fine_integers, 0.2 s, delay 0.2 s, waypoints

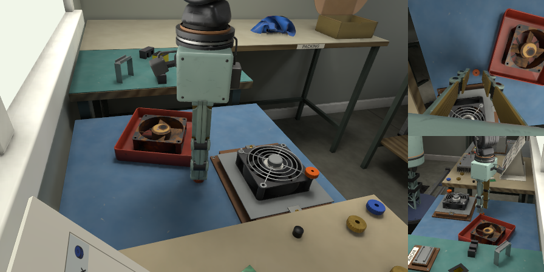R 675 740 56, -1 -1 -100, 96 -26 0, 42. Camera 266 866 413, 78 -25 -57, -27 -96 6
67503,74028,5578,24929,19048,-158,4168

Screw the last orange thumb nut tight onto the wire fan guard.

67461,73945,5353,24891,19169,-58,4170
